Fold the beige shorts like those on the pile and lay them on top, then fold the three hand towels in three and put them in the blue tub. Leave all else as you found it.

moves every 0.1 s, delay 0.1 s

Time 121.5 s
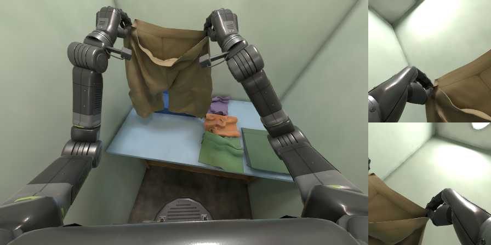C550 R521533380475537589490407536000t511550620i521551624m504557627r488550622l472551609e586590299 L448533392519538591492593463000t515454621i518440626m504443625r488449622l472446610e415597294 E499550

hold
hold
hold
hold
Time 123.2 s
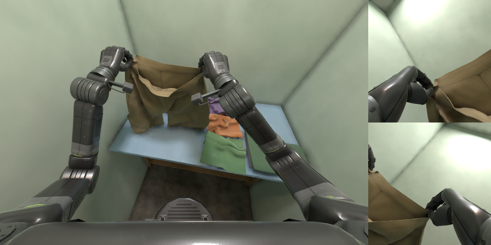C550 R515559361478553582487415551000t511550620i521552624m504557627r488550622l472551609e587604288 L442560374513552584492585448000t515454621i518440626m504443625r488449622l472446610e410613277 E500550

R494526468495500498500e502513485 L495526468494498501500
R495526468494500498500 L495526468494498501500
R495527469494500498500 L495527469494499501500
R496527471494500499500 L495527471494499501500
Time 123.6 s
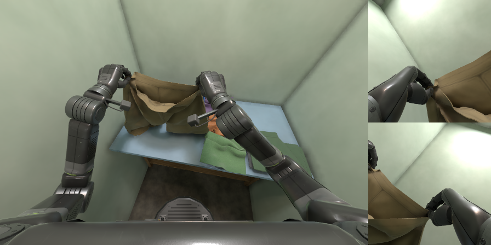C550 R513571349479559578485419557000t511550620i521552624m504557627r488550622l472551609e587610282 L440571362511559580493581441000t515454621i518440626m504443625r488449622l472446610e407619264 E500550

R496527474494500499500 L496528474494499501500
R496529477493500498500 L497528478494499501500
R497529482493500498500 L498529483493500502500
R498530487493500498500e504507484 L498529488493500502500
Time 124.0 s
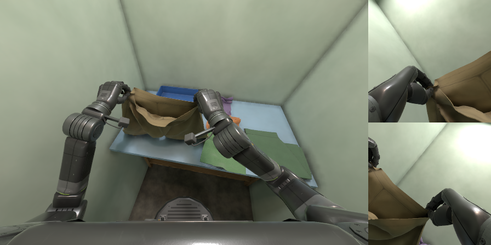C550 R511582339480566573483425564000t511550620i521552624m504558627r488550622l472551609e587616274 L439583352509565575492576435000t515454621i518440626m504443625r488449622l472446610e405623251 E500550

R499531493493500498500e506505486 L499531493492500501500
R500533498493500498500 L500533498492500501500
R501536503492500498500 L501536503491500501500
R501537505491500498500 L501536506491500501500
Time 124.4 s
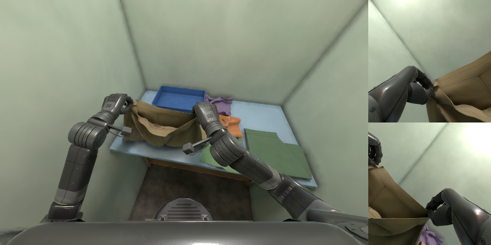C550 R511596337482573566481432570000t511550620i521552624m504558627r488550622l472551609e588619268 L438596350509573568491568428000t515454621i518440626m504443625r488449622l472446610e405624243 E500550

R502537508490500498500 L502537508491500501500
R502538509490500498500e505499496 L502538509490500502500
R502537510491500498500 L502537510491500502500
R502535511492500497500 L502535511491500501500
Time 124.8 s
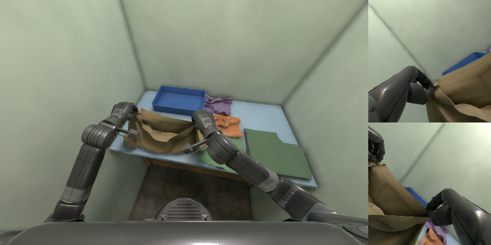C550 R511611339485581556479442579000t511550620i521552624m504558627r488550622l472551609e590620265 L439611353507581558490558419000t515454621i518440626m504443625r488449622l472446610e406625242 E500550

R503533513492500498500 L503533513492500501500
R503532515493500498500 L503532515493500501500
R504531519494500499500 L504530519494501501500
R505531522494500499500 L504530522494501501500
